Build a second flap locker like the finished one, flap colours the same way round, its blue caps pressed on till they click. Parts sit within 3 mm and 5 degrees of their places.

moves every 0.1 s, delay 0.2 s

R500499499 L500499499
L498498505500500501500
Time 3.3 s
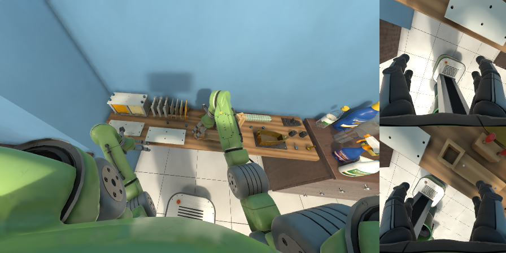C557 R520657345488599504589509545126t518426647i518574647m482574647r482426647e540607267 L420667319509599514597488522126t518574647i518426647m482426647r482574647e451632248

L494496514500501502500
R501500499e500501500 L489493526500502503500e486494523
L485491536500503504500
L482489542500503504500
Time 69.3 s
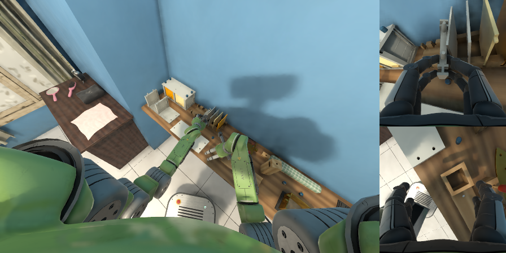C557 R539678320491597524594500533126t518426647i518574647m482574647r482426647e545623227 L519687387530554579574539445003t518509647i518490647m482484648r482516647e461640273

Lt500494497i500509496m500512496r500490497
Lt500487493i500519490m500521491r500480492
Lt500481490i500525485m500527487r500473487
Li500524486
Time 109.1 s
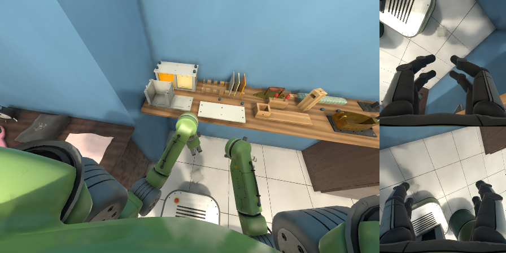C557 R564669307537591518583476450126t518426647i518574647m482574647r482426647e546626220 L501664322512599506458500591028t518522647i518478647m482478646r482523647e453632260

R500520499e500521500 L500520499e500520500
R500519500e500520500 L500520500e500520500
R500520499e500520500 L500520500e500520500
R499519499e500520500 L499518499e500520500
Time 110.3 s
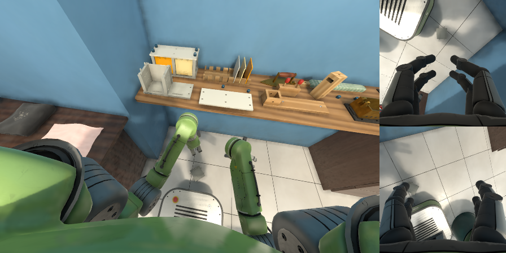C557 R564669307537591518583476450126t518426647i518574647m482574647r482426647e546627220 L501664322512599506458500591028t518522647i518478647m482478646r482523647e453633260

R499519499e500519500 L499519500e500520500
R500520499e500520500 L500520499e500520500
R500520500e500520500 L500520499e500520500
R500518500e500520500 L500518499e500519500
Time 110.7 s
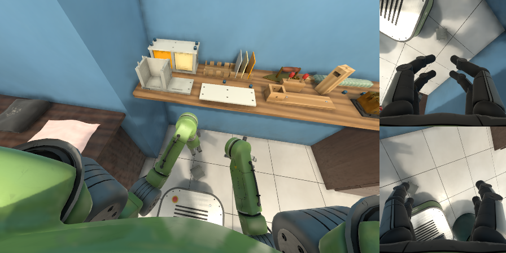C557 R564669307537591518583476450126t518426647i518574647m482574647r482426647e546627220 L501664322512599506458500591028t518522647i518478647m482478646r482523647e453633260

R500515499e500519500 L500515500e500517500
R500512499e500516501 L500512500e500515501
R500509500e500512501 L499509500e501512501
R500505500e500507500 L499506499e500507500
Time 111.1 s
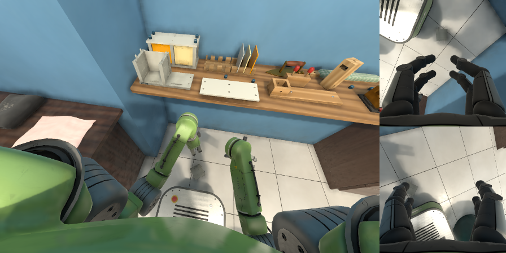C557 R564669307537591518583476450126t518426647i518574647m482574647r482426647e546627221 L501663322512599506458500591028t518522647i518478647m482478646r482523647e453632260

hold
hold
L500500500
Re500500500 Le501501501
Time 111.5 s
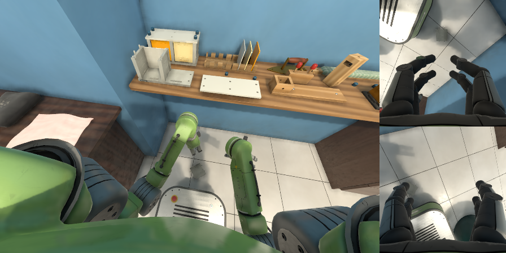C557 R564668307537591518583476450126t518426647i518574647m482574647r482426647e546626221 L501663322512599506458500591028t518522647i518478647m482478646r482523647e453632260

hold
hold
R499502499e500502500 L500502499e500502500
R499506499e500506500 L500506499e500506500
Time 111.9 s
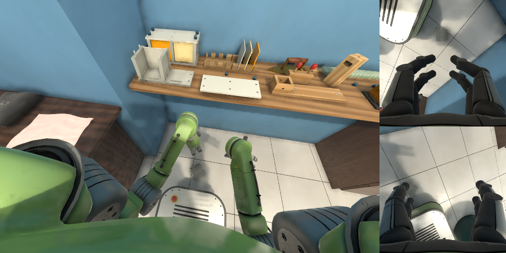C557 R564668307537591518583476450126t518426647i518574647m482574647r482426647e546626221 L501663322512599506458500591028t518522647i518478647m482478646r482523647e453632260

R500511500e499512501 L500510499e500510500
R500515500e500515500 L500515500e500514499
R500518500e500516499 L500519500e499517499
R500521499e500518499 L499522500e499519499
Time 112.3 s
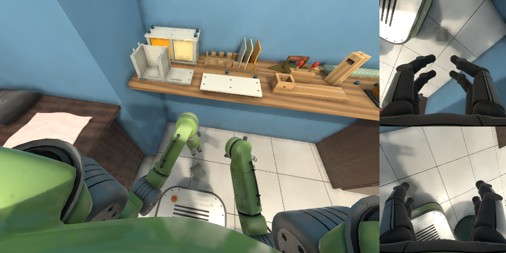C557 R564668307537591518583476450126t518426647i518574647m482574647r482426647e546626221 L501663322512599506458500591028t518522647i518478647m482478646r482523647e453631260

R500521499e500519499 L499521499e499520499
R500520499e500519500 L500519499e500520500
R500518500e500519500 L500518500e500519500
R500519500e500519500 L500519500e500519500
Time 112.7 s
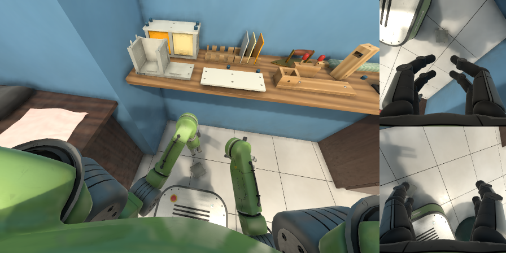C557 R564669307537591518583476450126t518426647i518574647m482574647r482426647e546626220 L501664322512599506458500591028t518522647i518478647m482478646r482523647e453632260

R499518500e500519500 L500518499e500519500
R499519499e500519500 L500518499e500519500
R500518499e500519500 L500518499e500519500
R500518499e500519500 L499519500e500519500
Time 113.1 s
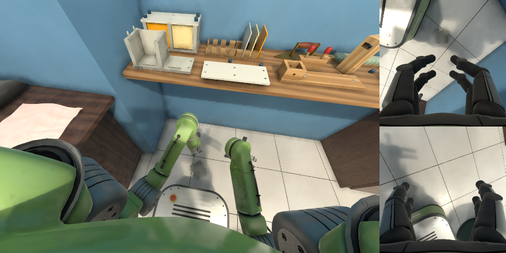C557 R564669307537591518583476450126t518426647i518574647m482574647r482426647e546626220 L501664322512599506458500591028t518522647i518478647m482478646r482523647e453632260

R500518500e500519500 L500518500e500519500
R500518500e500519500 L500518500e500519500
R500519500e500519500 L500519499e500519500
R500518499e500519500 L500519499e500518500
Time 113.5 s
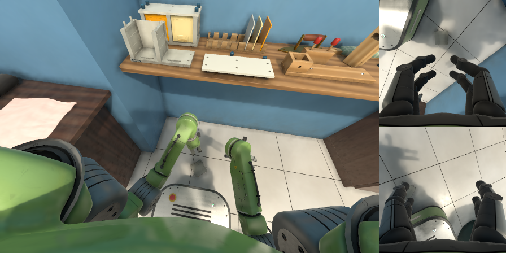C557 R564669307537591518583476450126t518426647i518574647m482574647r482426647e546626220 L501664322512599506458500591028t518522647i518478647m482478646r482523647e453632260

R500518499e500519500 L500518499e500518500
R500518500e500518500 L499518500e500519500
R500518500e500518500 L499518500e500519500
R499518500e500519500 L500518500e500518500
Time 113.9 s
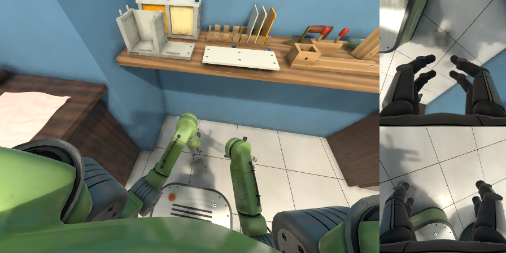C557 R564669307537591518583476450126t518426647i518574647m482574647r482426647e546626221 L501664322512599506458500591028t518522647i518478647m482478646r482523647e453632260

R499518500e500518500 L500517500e500518500
R500517499e500518500 L500517499e500518500
R500517499e500518500 L500517499e500518500
R500518500e500518500 L500518500e500518500
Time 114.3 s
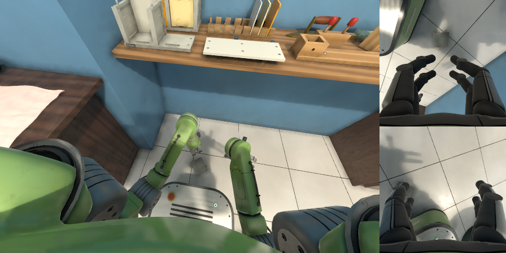C557 R564670307537591518583476450126t518426647i518574647m482574647r482426647e546625221 L501664322512599506458500591028t518522647i518478647m482478646r482523647e453631260

R500517500e500518500 L500517500e500518500
R500517500e500518500 L500518500e500518500
R500517500e500518500 L500517500e500518500
R500517499e500518500 L500517499e500518500
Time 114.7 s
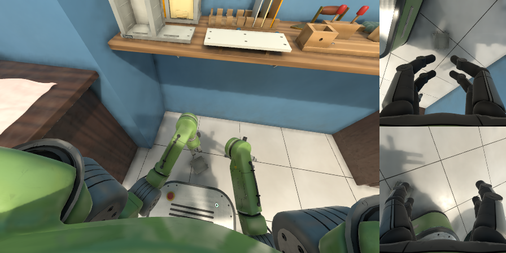C557 R564669307537591518583476450126t518426647i518574647m482574647r482426647e546627221 L501664322512599506458500591028t518522647i518478647m482478646r482523647e453632260

R500517499e500518500 L500517499e500518500
R500518500e500518500 L500518500e500518500
R500516500e500517500 L499516500e500517500
R500512500e500516501 L499512500e501515501
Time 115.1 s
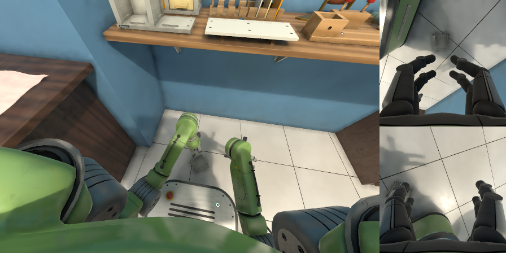C557 R564669307537591518583476450126t518426647i518574647m482574647r482426647e546627221 L501664322512599506458500591028t518522647i518478647m482478646r482523647e453632260

R500507500e500512501 L500507500e501511501
Le500504500
Re500501500 Le500501500
hold
